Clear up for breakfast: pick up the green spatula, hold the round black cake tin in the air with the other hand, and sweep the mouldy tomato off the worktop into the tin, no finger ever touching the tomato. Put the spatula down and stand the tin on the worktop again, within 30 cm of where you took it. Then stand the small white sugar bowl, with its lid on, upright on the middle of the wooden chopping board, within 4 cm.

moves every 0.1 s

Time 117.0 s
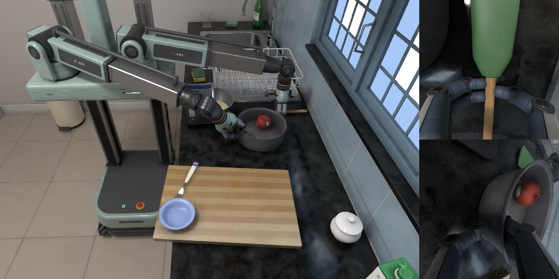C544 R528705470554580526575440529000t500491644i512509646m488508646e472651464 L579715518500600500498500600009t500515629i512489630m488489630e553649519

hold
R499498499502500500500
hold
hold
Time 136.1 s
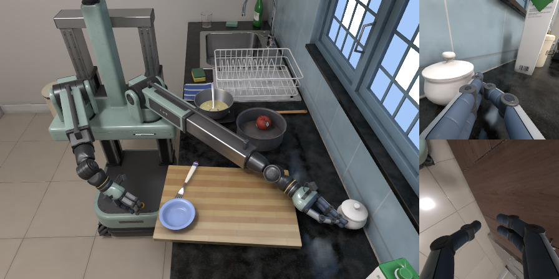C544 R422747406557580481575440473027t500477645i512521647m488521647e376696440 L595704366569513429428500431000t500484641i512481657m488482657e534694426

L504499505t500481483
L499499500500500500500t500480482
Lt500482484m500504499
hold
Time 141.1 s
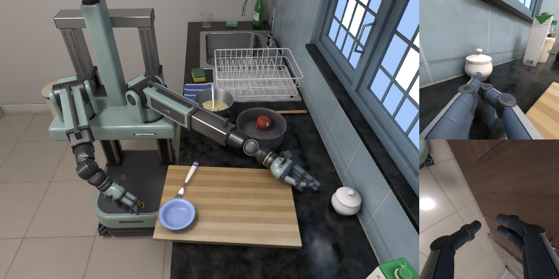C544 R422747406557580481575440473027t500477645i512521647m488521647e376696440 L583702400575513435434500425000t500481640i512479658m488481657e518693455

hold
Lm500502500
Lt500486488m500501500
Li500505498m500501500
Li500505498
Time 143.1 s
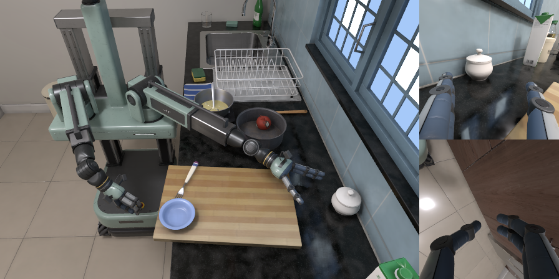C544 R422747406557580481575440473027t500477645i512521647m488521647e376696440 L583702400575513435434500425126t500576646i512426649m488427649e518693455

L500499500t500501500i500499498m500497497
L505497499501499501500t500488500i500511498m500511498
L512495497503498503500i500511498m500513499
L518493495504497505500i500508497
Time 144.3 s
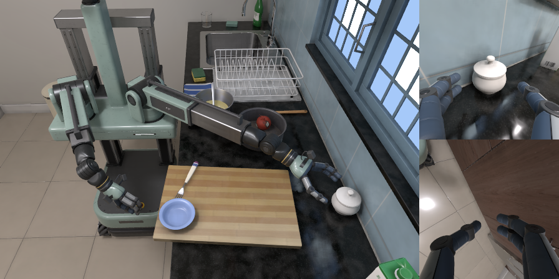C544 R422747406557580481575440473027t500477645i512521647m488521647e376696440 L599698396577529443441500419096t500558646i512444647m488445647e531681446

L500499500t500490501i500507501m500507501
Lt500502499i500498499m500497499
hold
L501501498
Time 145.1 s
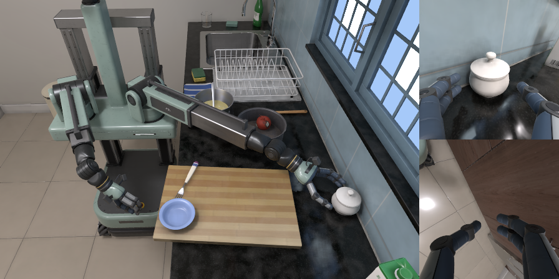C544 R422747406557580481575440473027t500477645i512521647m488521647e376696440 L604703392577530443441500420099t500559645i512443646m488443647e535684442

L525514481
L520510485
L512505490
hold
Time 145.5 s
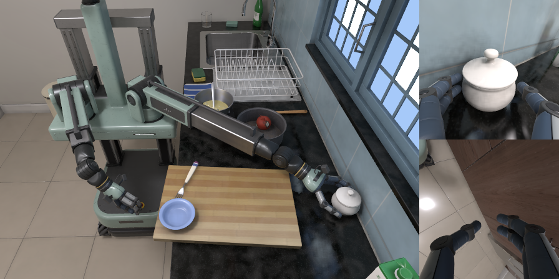C544 R422747406557580481575440473027t500477645i512521647m488521647e376696440 L609706388577529443441500419097t500559645i512445646m488443647e542688437

hold
Li500496501
Li500495501
Lt500496500i500502501m500502500
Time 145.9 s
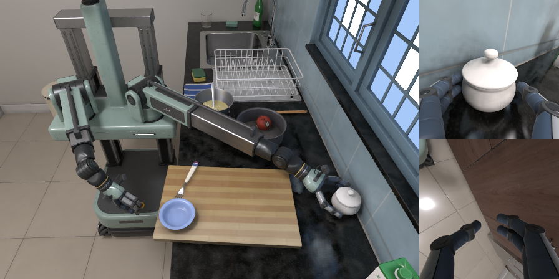C544 R422747406557580481575440473027t500477645i512521647m488521647e376696440 L609706387577529444441500419097t500558645i512446647m488443647e542688437

Lt500494500i500505500m500505500
hold
Li500505500m500505500
Lt500498500i500505500m500505500
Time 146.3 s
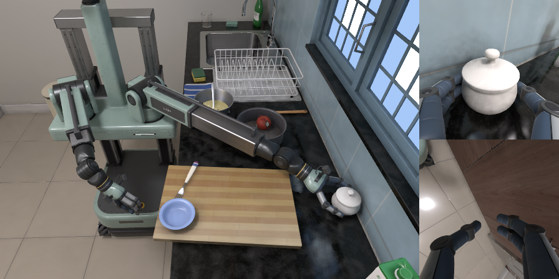C544 R422747406557580481575440473027t500477645i512521647m488521647e376696440 L610707387577529443441500419086t500553645i512452646m488448647e543688437

Lt500498500i500505500m500505500
Lt500502500i500501500m500505500
Lm500505500
Lm500505500
Lm500505500
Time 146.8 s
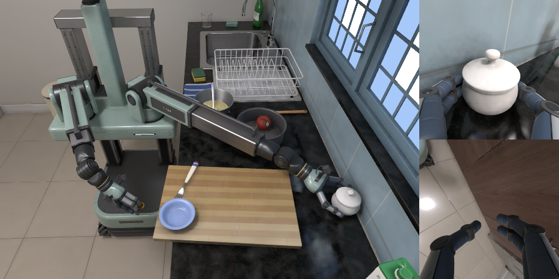C544 R422747406557580481575440473027t500477645i512521647m488521647e376696440 L611707387577529443440500420085t500555645i512452646m488454647e543688437

Lt500488500i500507500m500506500
Lt500474498i500518499m500516499
Lt500462494i500527496m500526496
Lt500462494i500528496m500528496
Lt500461493i500530495m500530495
Li500530495
hold
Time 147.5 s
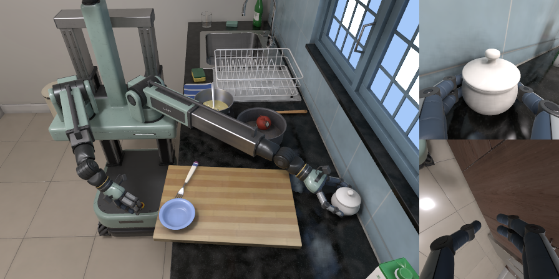C544 R422747406557580481575440473027t500477645i512521647m488521647e376696440 L610707387577529443440500420078t500550645i512454646m488456646e543688437

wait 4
L499497501
hold
hold
L499497500
hold
hold
L494484500
L488470500
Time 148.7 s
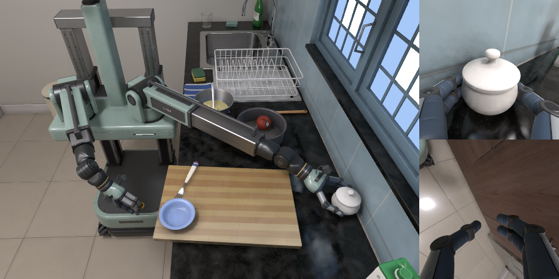C544 R422747406557580481575440473027t500477645i512521647m488521647e376696440 L610706387577530443440500420078t500550645i512454646m488456646e543688437

L474460497500501500500
L460461494500502500500
L447469490500504500500
L438478489499506500500
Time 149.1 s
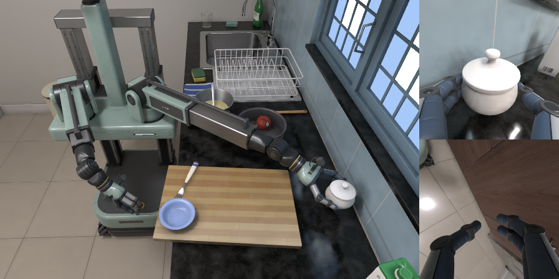C544 R422747406557580481575440473027t500477645i512521647m488521647e376696440 L600695385576530442439500421078t500550645i512454646m488456646e534678437

L435486490500509500500
L433490493500512500500
L433491498500516500500
L432492501500518500500
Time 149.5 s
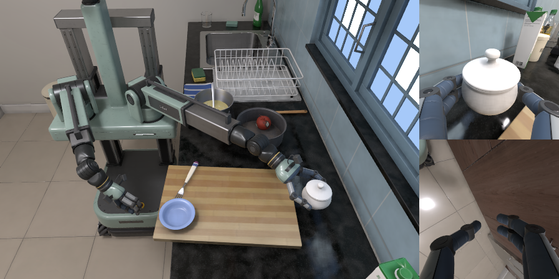C544 R422747406557580481575440473027t500477645i512521647m488521647e376696440 L578691383568530433430500429078t500550645i512454646m488456646e518675440

L433493505500521500500
L434494508500522500500
L436495510499524500500
L438494511499524500500
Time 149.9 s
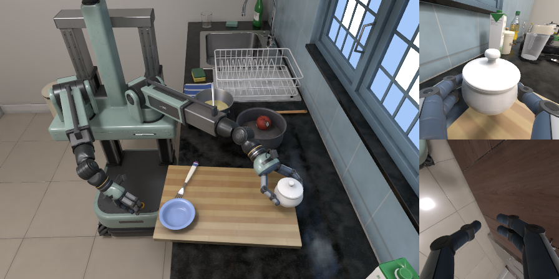C544 R422747406557580481575440473027t500477645i512521647m488521647e376696440 L557690385551530419415500447078t500550645i512454646m488456646e507674451

L440495511499524500500
L441495511500524500500
L441497511500524500500
L442499512500524500500
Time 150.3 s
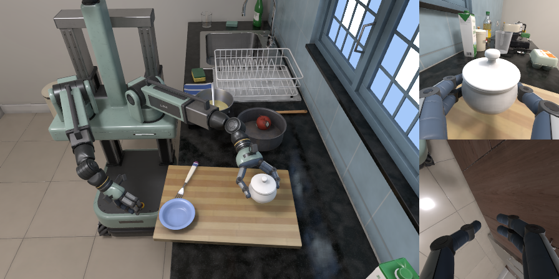C544 R422747406557580481575440473027t500477645i512521647m488521647e376696440 L537689388528530409404500471078t500550645i512454646m488456646e501674460

L443503512500524500500
L445508512500524500500
L453518510500521500500
L463526508500517500500
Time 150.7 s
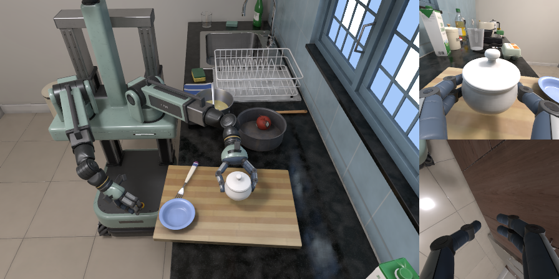C544 R422747406557580481575440473027t500477645i512521647m488521647e376696440 L518691391504530405400500496078t500550645i512454646m488456646e497676465

L476530505
L486528503500506501500
L494519501
hold
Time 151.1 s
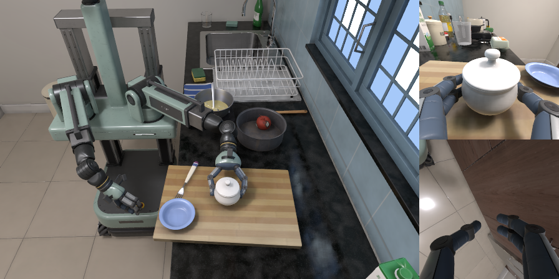C544 R422747406557580481575440473027t500477645i512521647m488521647e376696440 L512701393495529405400500506078t500550645i512454646m488456646e496683467

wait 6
L499499500
hold
hold
Lt500480499i500516499m500515499
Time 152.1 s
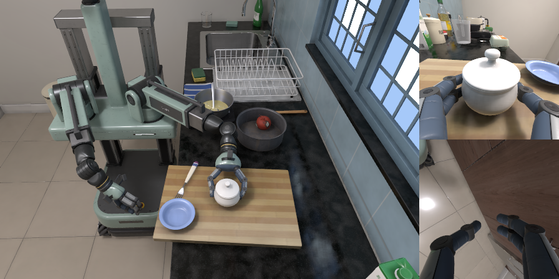C544 R422747406557580481575440473027t500477645i512521647m488521647e376696440 L512702393494530405400499506078t500550645i512454646m488456646e496684467

Lt500499500i500500501m500500501
Lt500502500i500498500m500498500
Lt500504500i500496500m500496500
Lt500509500i500490500m500489500
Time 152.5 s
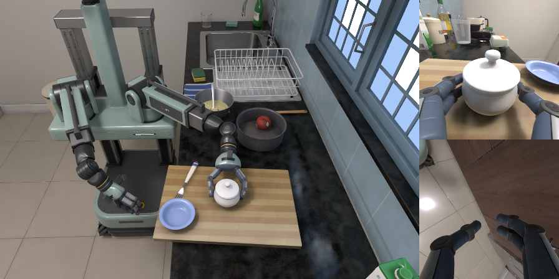C544 R422747406557580481575440473027t500477645i512521647m488521647e376696440 L512702393494530405400499506084t500554645i512452647m488452647e496684467

Lt500513500i500485500m500482499
Lt500509500i500488500m500486499
Lt500504500m500493499
Lm500499500
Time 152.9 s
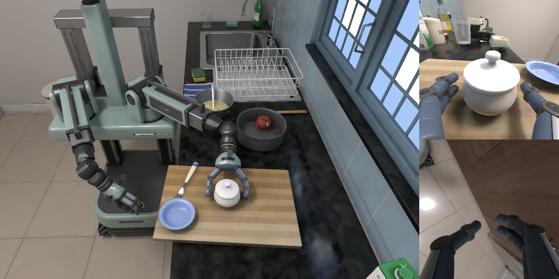C544 R422747406557580481575440473027t500477645i512521647m488521647e376696440 L512702393494530405400500506109t500564645i512438647m488437646e496684467

Lt500499500
Lm500501500
hold
L500497504
L500493512
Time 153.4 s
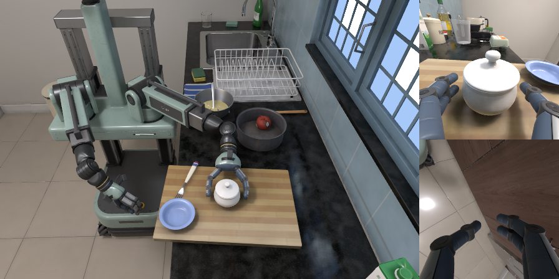C544 R422747406557580481575440473027t500477645i512521647m488521647e376696440 L512702393494530405400499506108t500563645i512438647m488438646e496684467

L501486521
L501477528
L501470530
L501465528
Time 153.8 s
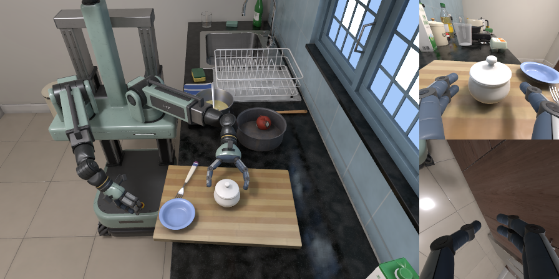C544 R422747406557580481575440473027t500477645i512521647m488521647e376696440 L512696401494530405400500506108t500563645i512438647m488438646e495680473

L501466523
L501469518
L500477513
hold
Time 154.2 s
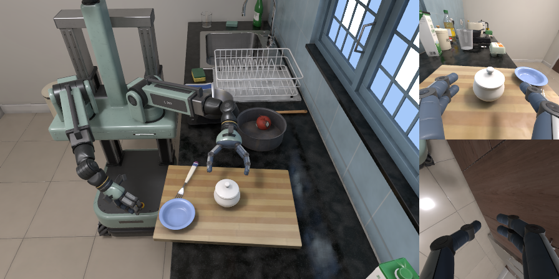C544 R422747406557580481575440473027t500477645i512521647m488521647e376696440 L513686407494530405400500506108t500563645i512438647m488438646e495672479

L499494503
hold
hold
hold
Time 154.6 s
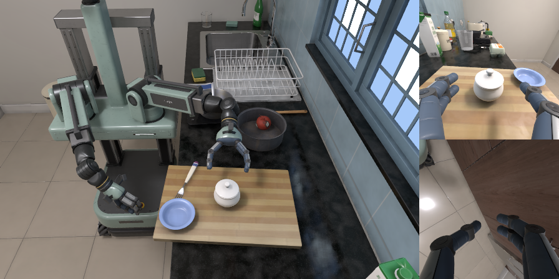C544 R422747406557580481575440473027t500477645i512521647m488521647e376696440 L513685408494530405400499506108t500563645i512438647m488438646e495671480

hold
hold
hold
hold
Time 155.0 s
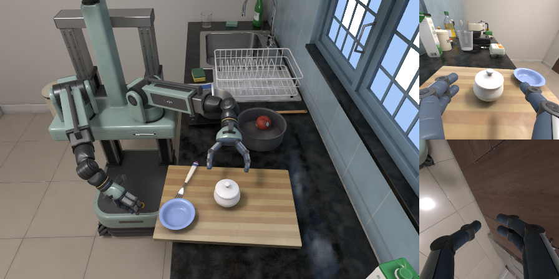C544 R422747406557580481575440473027t500477645i512521647m488521647e376696440 L513685408494530405400499506108t500563645i512438647m488438646e495671480

hold
hold
hold
hold
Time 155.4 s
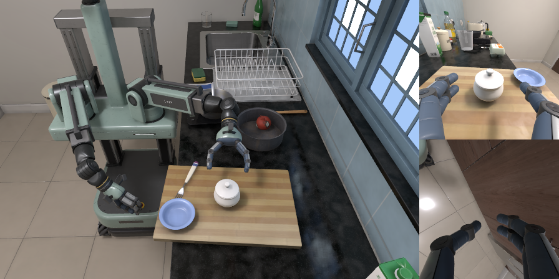C544 R422747406557580481575440473027t500477645i512521647m488521647e376696440 L513685408494530405400499506108t500563645i512438647m488438646e495671480

done
